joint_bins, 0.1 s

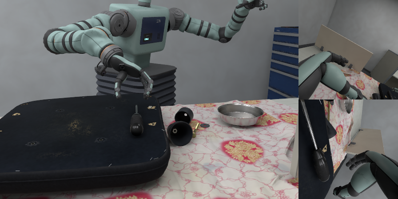R joints 3 80 13 88 91 -42 -50, 533 -611 168, 48 -55 -69, 76 65 0, 56, tips 13 5 104, 18 74 105, 4 74 105. L joints 64 46 -14 101 -114 66 -128, 575 72 387, -12 -95 -29, -99 12 2, 81, tips 13 10 103, 18 -89 104, 3 -89 105. Torso joints 182. Camera 983 -1083 354, -61 73 -29, 77 63 -4

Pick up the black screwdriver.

129 122 123 128 121 133 126 176 128 128 128 128 128 128 128 128 128 128 128 128 128 128 128 128 255 128 128 128 128 128 128 128 128 128 128
